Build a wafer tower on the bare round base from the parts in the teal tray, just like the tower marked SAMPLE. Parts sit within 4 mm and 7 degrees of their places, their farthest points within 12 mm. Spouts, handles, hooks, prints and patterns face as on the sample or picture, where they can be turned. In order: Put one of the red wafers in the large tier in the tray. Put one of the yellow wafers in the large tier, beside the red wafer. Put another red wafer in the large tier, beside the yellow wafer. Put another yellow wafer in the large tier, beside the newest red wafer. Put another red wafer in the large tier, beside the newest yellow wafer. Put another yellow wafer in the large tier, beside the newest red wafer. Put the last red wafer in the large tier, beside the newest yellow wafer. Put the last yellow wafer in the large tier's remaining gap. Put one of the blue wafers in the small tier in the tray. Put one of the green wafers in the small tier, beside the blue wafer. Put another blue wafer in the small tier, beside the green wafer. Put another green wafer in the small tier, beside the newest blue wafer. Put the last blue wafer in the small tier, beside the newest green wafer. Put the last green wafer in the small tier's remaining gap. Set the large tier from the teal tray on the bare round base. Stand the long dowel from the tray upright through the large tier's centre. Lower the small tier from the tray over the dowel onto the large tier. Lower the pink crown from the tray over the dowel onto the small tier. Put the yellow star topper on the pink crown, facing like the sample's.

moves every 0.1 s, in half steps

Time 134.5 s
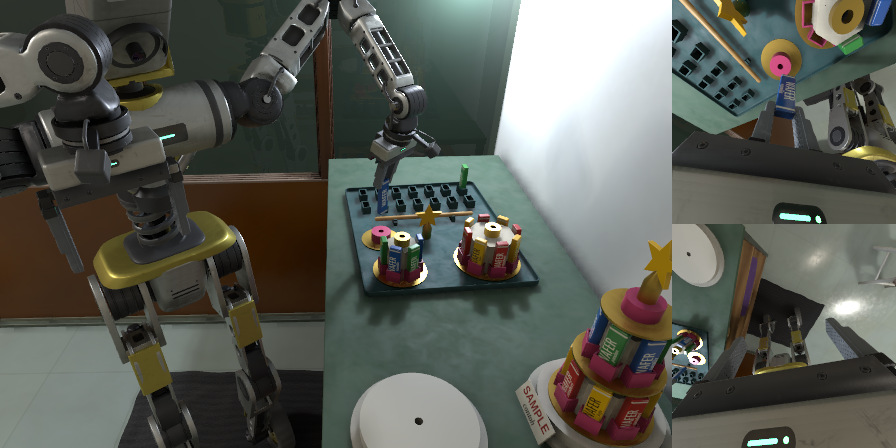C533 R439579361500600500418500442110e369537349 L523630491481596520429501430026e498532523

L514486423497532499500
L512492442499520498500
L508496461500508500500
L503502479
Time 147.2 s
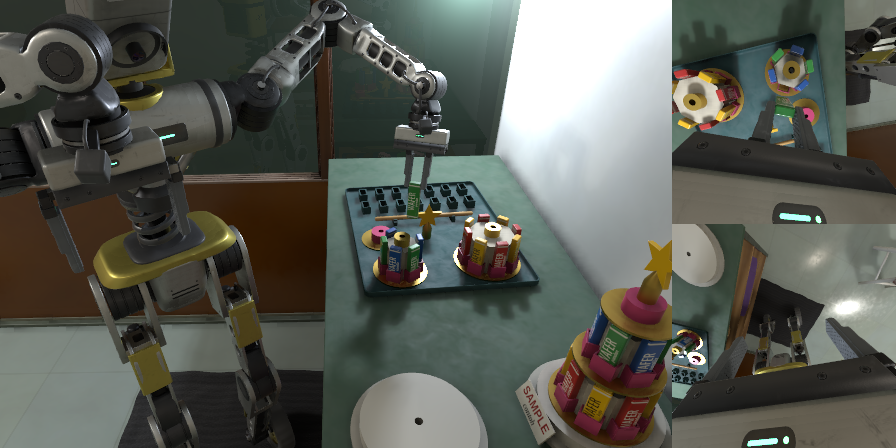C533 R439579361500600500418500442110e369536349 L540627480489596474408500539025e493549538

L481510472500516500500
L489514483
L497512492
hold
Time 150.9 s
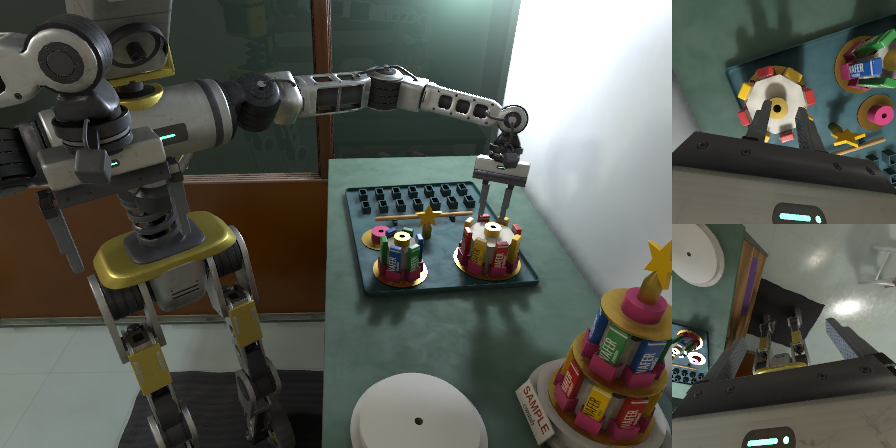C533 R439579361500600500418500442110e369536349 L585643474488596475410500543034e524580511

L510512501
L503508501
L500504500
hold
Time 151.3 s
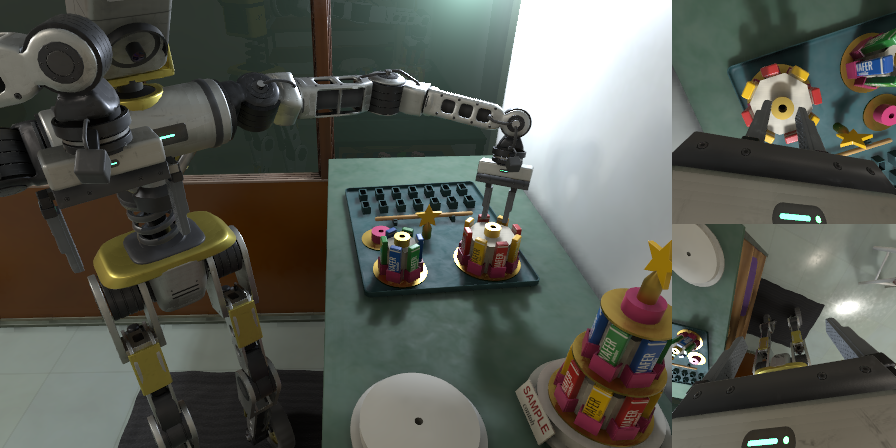C533 R439579361500600500418500442110e369536349 L586645474488596475410500543034e524581509

hold
L500508500500500500522
L500518500
L502528499
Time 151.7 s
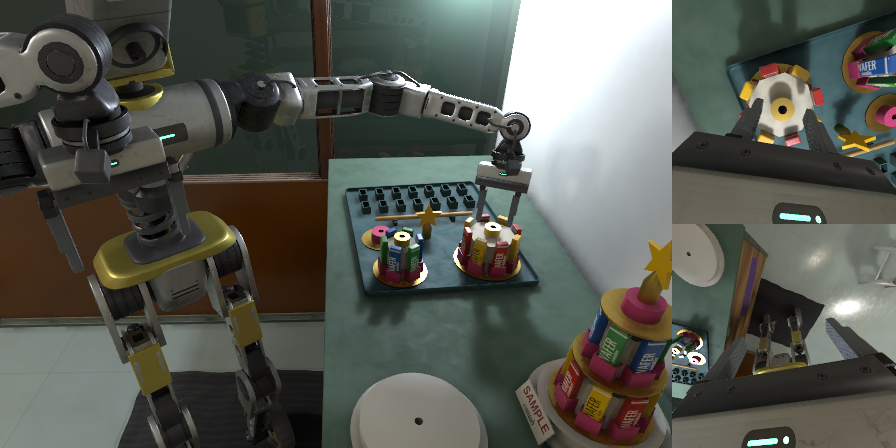C533 R439579361500600500418500442110e369536349 L586647474488596475410500543056e524582509

L502532499
L499528498
L499518498
L500508500
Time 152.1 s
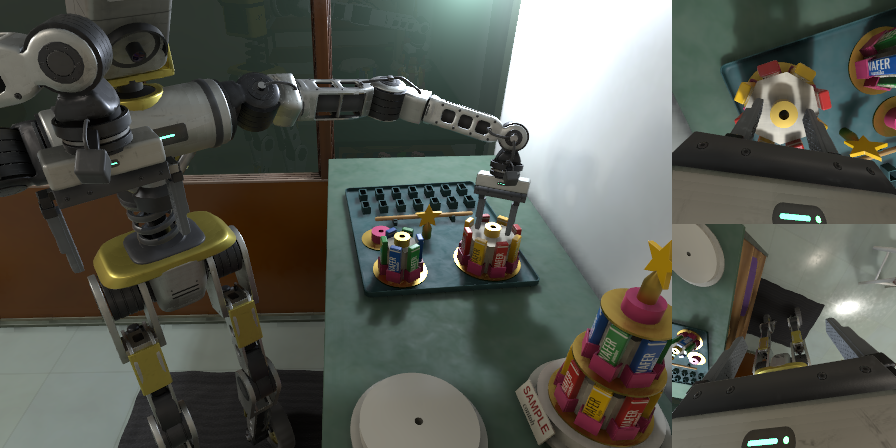C533 R439579361500600500418500442110e369536349 L586653474488596475410500543056e525584508

hold
hold
L500500500500500500474
hold
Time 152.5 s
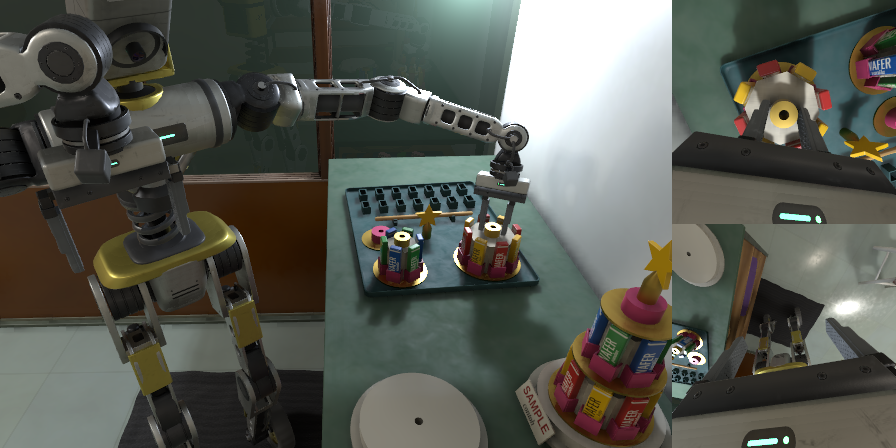C533 R439579361500600500418500442110e369536349 L586653474488596475410500543034e525584508

hold
hold
L500498500
L500482500500500500495
L499464496
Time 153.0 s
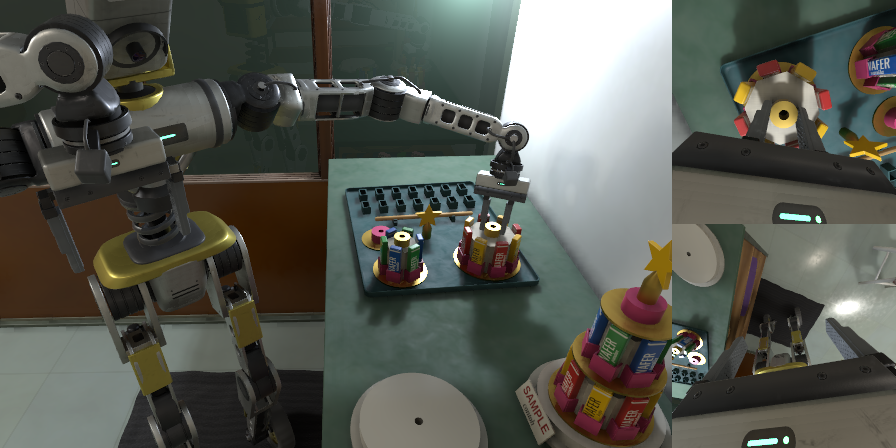C533 R439579361500600500418500442110e369536349 L586652474488596475410500543034e525584508

L487452473
L472450447
L460468426
L454486410498502501500
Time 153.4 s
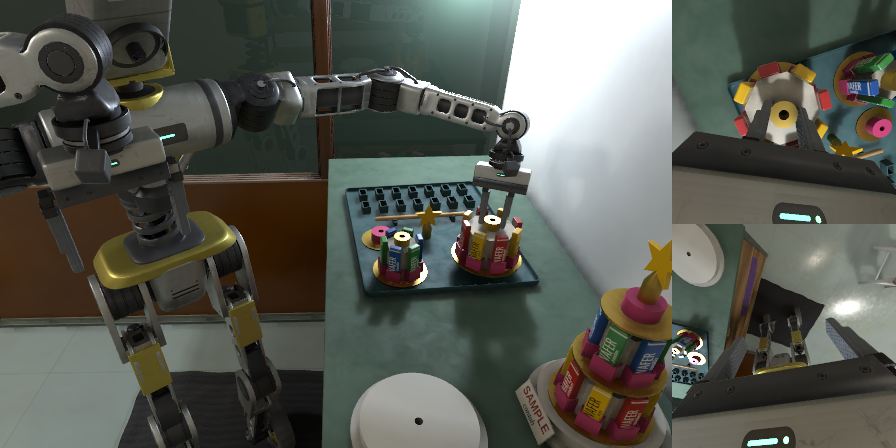C533 R439579361500600500418500442110e369536349 L581643464489596476410500543034e524580511

L453496404
L450496404500502500500
L450496404500502500500
L451496405498502501500e512510468
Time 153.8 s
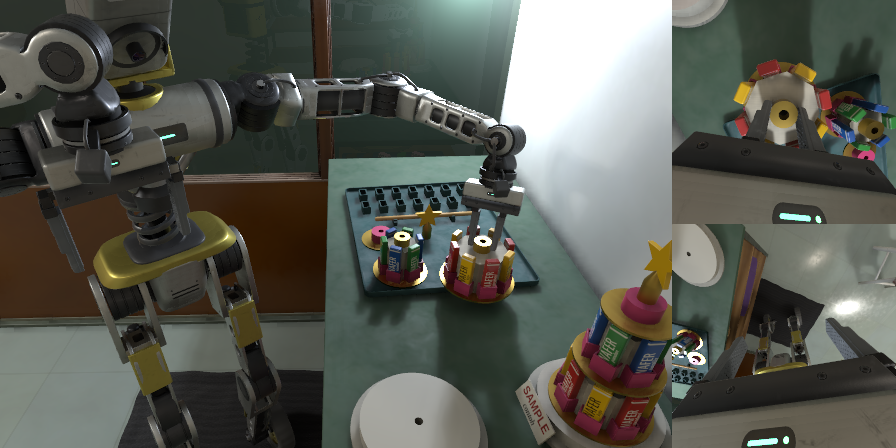C533 R439579361500600500418500442110e369536349 L570642442488596476410500544034e525583506

L451496405498502501500
L451494405500502500500
L449496406500502500500
L451496405497502499500
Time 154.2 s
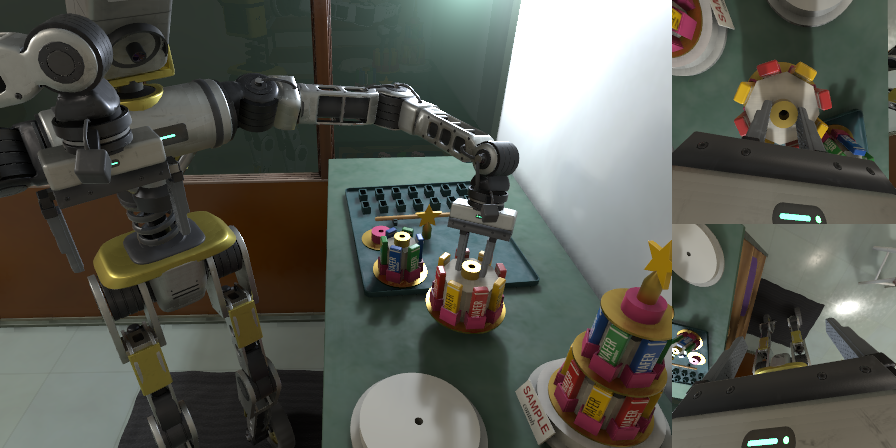C533 R439579361500600500418500442110e369537349 L559641421487596476411500545034e528586496

L451496405497504499500
L452496407
L452496407500502500500
L451496405
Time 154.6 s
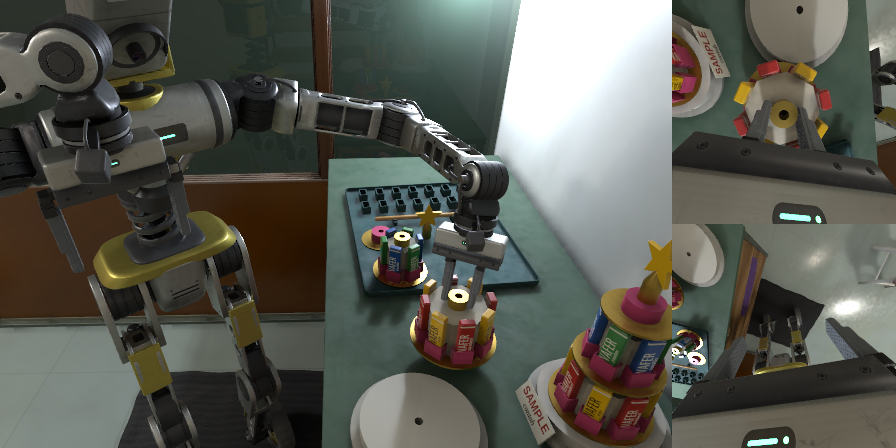C533 R439579361500600500418500442110e369537349 L548641400487596476412500547034e530590481

L451494405500502500500
L451496405
L449496406
L450496408498502501500
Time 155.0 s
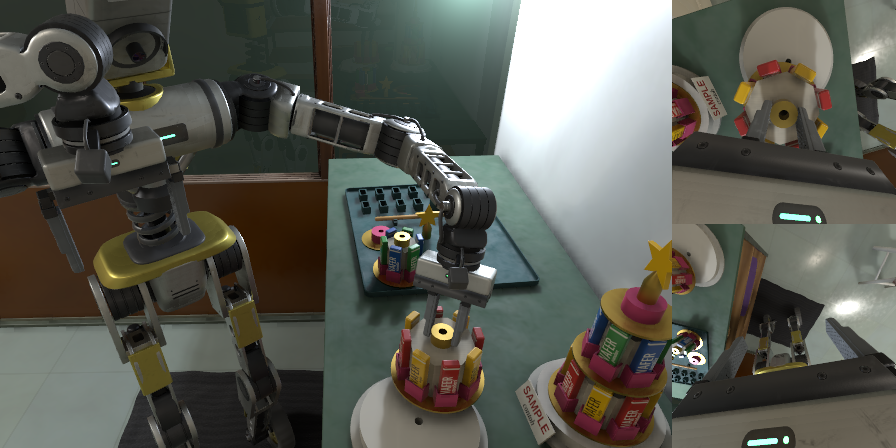C533 R439579361500600500418500442110e369537349 L537640379487596476412500548034e528592462

L457496418
L465498430499502498500
L477506455
L487516477
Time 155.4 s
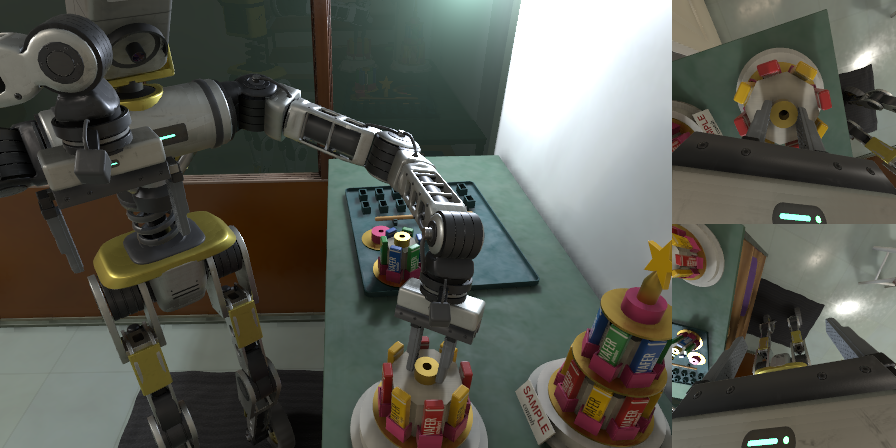C533 R439579361500600500418500442110e369537349 L529641364487596476413500549034e523592448

L496516493
L499510498
L501504502
hold
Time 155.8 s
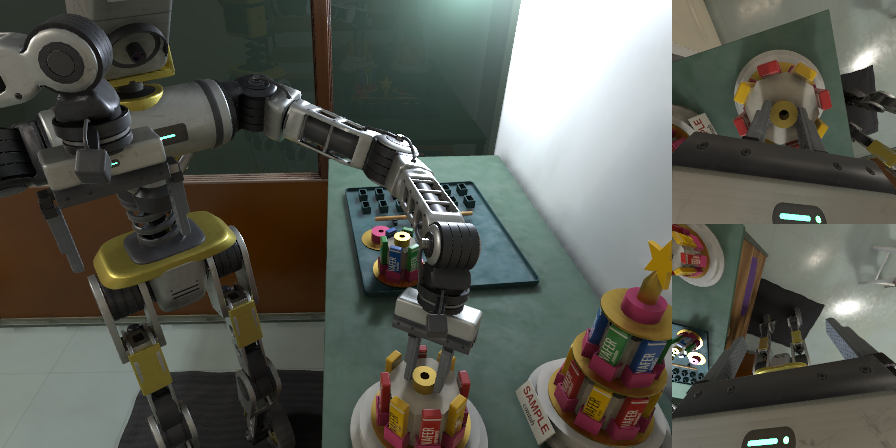C533 R439579361500600500418500442110e369537349 L529644363487596476413500549034e522594447

hold
hold
L500502500
L500506500
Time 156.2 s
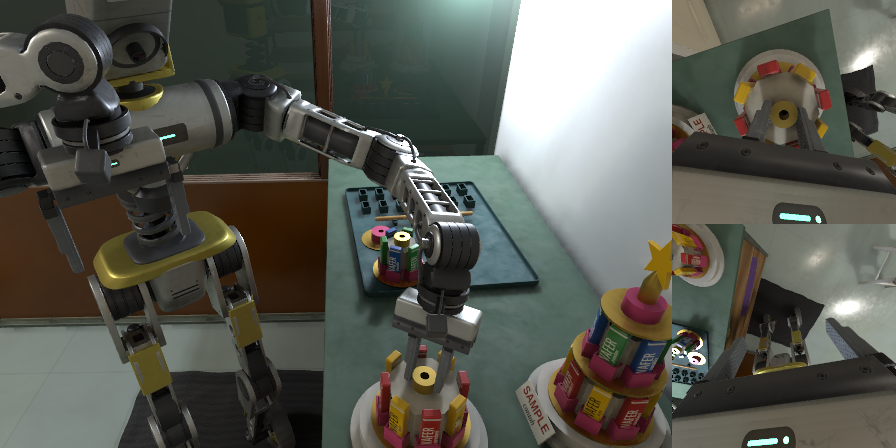C533 R439579361500600500418500442110e369537349 L529644363487596476413500549034e523594447

L498508501
L499508503
L501508502
L500506500
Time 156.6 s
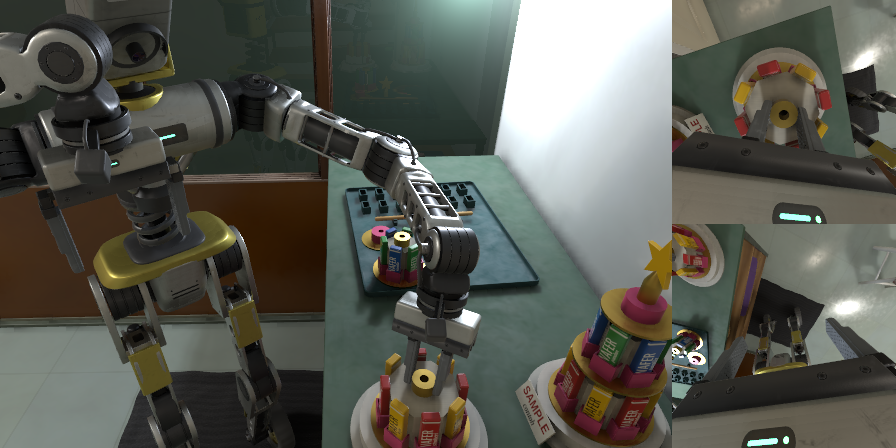C533 R439579361500600500418500442110e369537349 L529646363487596476413500549034e522595447

hold
hold
hold
L500500500500500500522
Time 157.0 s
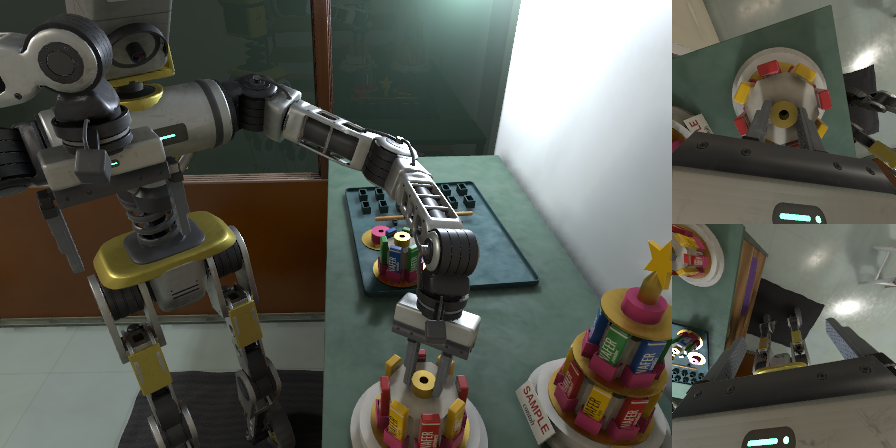C533 R439579361500600500418500442110e369537349 L529646363487596476413500549034e522595447

hold
hold
hold
L500490500
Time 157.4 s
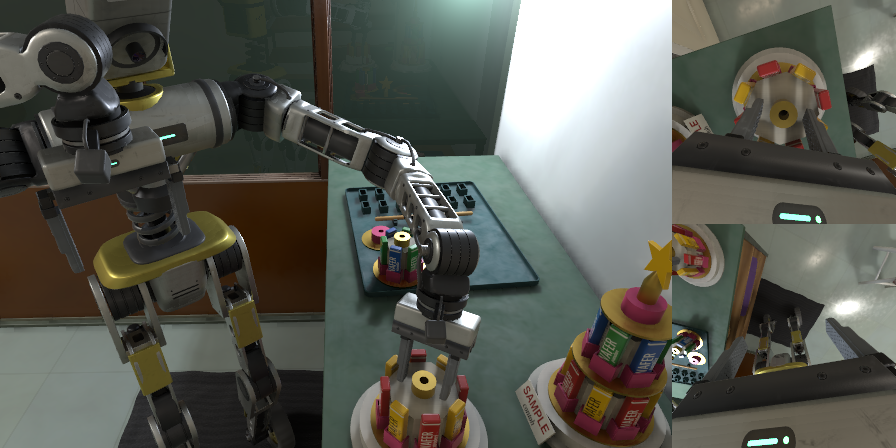C533 R439579361500600500418500442110e369537349 L529646363487596476413500549056e522595447

L501472502
L499464524500502500500
L498468562502508499500
L499480592503514498500
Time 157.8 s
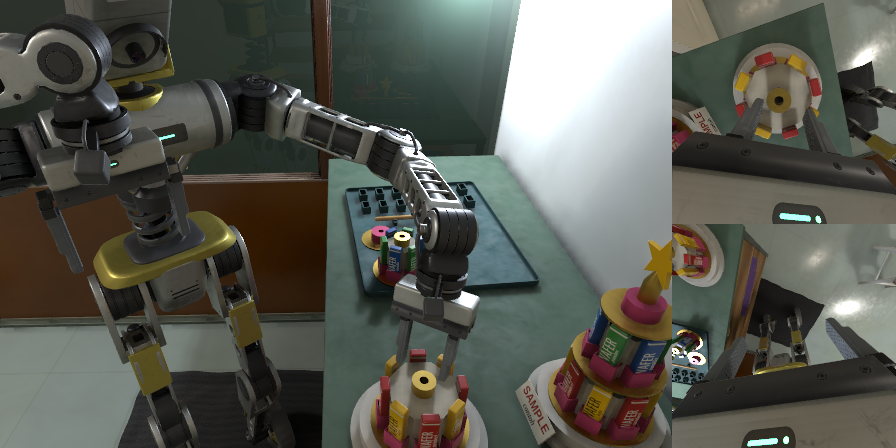C533 R439579361500600500418500442110e369537349 L528640369487596476414501552056e525593454

L499494607505518497500
L498504612506520498500
L496506613506520498500
L496508613505522497500
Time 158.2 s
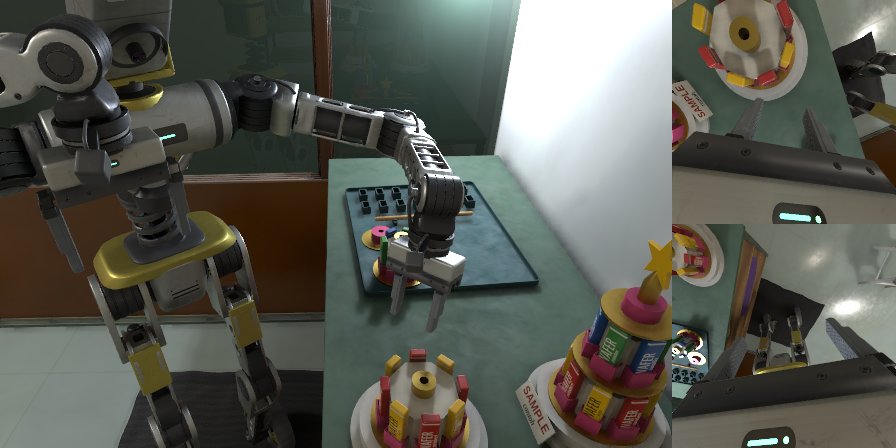C533 R439579361500600500418500442110e369537349 L528639393486597482423501563056e530591475

L498508612505522497500
L499508614506520498500
L499508614506520498500
L498508612505522497500
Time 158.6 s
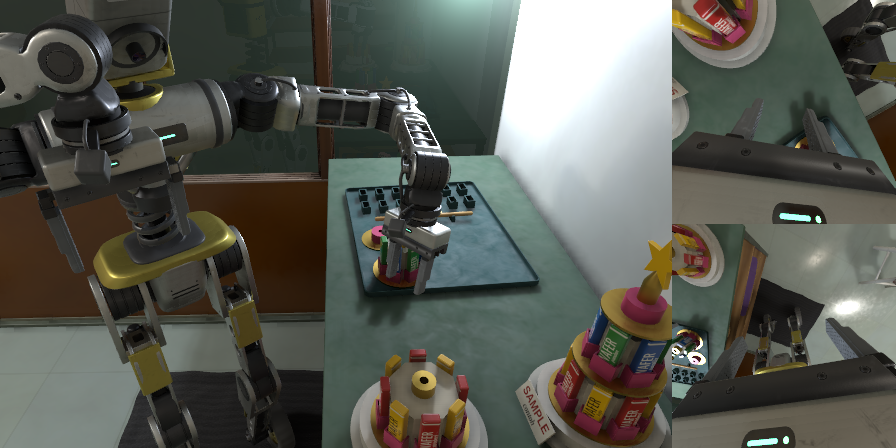C533 R439579361500600500418500442110e369537349 L528641418486598487433501575056e528586497

L498508612504522495500
L500508611504520495500
L500508611505520497500
L498508612505520497500
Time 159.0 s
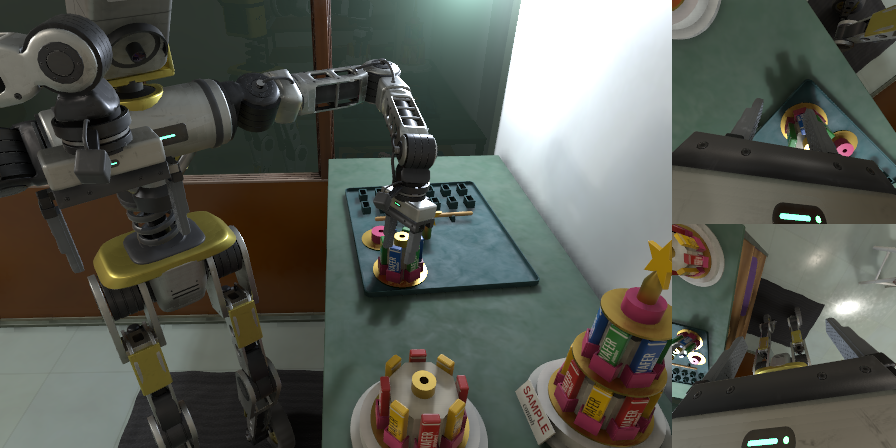C533 R439579361500600500418500442110e369537349 L527643443489599492446501584056e520575517

L498508612504520495500e445442568
L500506611504520495500e438446566
L500506608504520495500
L499508609504522495500
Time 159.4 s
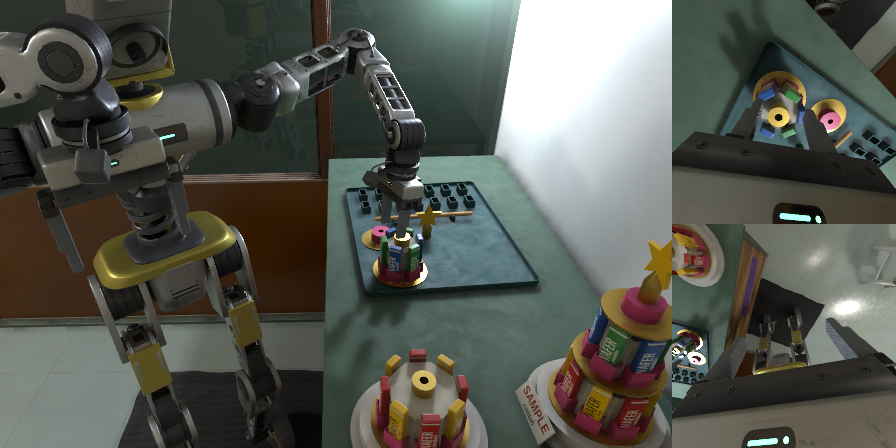C533 R439579361500600500418500442110e369536349 L527644468492600496460500592056e507562532

L499510609504522495500
L500518608504520495500
L499528607501520494500
L500536604501520494500e451480521
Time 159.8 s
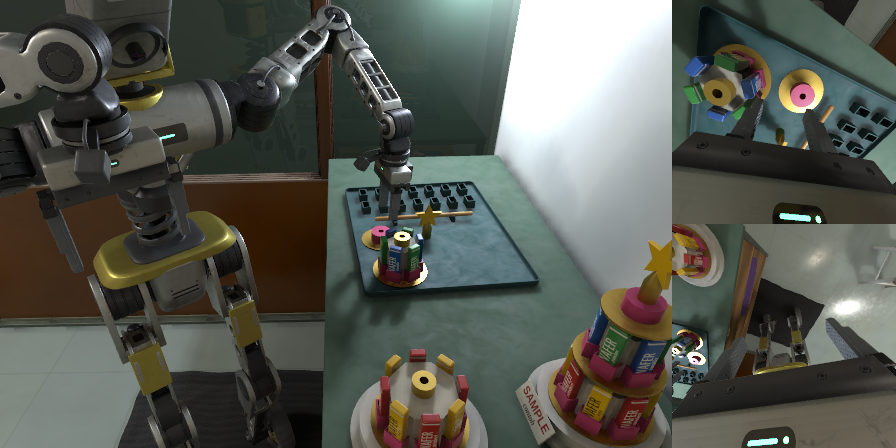C533 R439579361500600500418500442110e369537349 L527648492495600498475501597056e493552539

L500544601503520493500
L502546593501520494500
L501544584502518496500
L501538562502512496500
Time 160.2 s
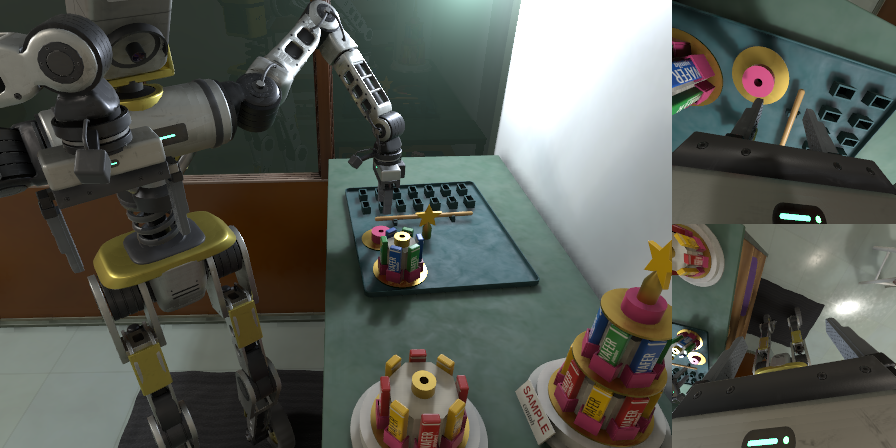C533 R439579361500600500418500442110e369537349 L527658513499600500489500599056e487551542

L500530536
L498522516
L501516504
L500508500
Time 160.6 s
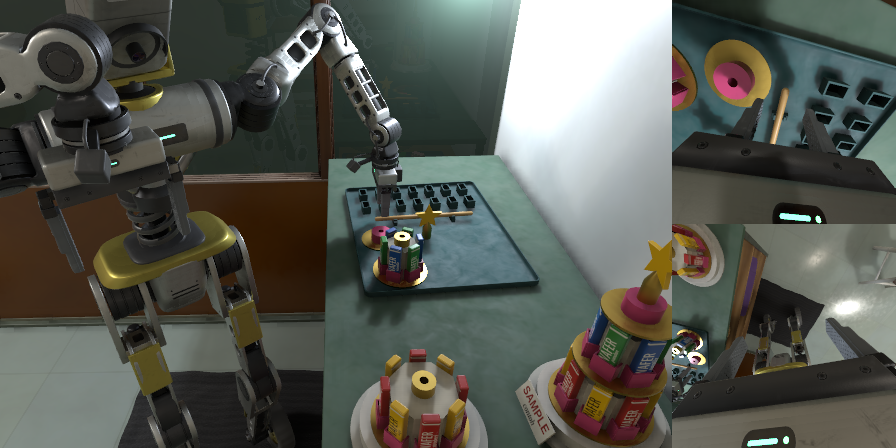C533 R439579361500600500418500442110e369537349 L526664518500600500491500600056e488552542

L500502500
hold
hold
L501498494500500500468
L502498489
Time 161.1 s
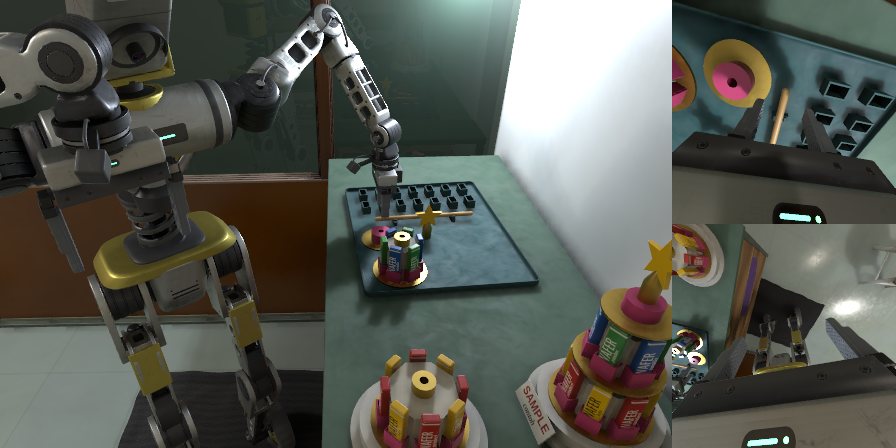C533 R439579361500600500418500442110e369537349 L527664517500600500491500600039e488552542

L500498486
L500498486e501506502
L501500490
L501504494
